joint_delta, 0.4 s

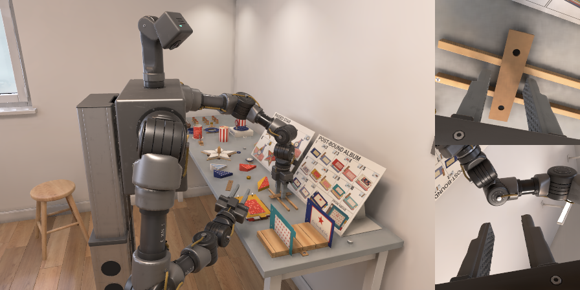R joints -11 16 -45 112 -5 17 19, 348 46 169, 56 75 34, -83 51 25, 32. L joints 80 25 -110 70 -65 -1 -31, 585 264 22, 0 0 -100, 22 -98 0, 38. Torso joints 794. Base. Camera 89 -984 731, 15 93 -34, 99 -15 1

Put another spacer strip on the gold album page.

L500500500500500500500462 B500500500
